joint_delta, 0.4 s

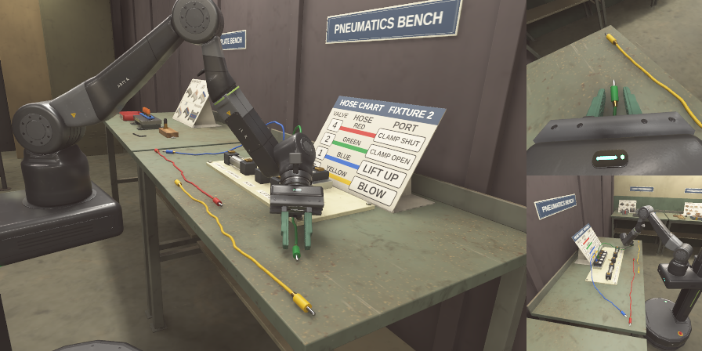R joints 41 63 80 -63 60 -45, 368 -534 25, -51 -57 -64, -75 66 0, 32. Torso joints 488. Base. Camera -108 -986 356, 62 73 -29, 77 -64 3

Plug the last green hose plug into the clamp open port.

R504509500492492510500 B500500500
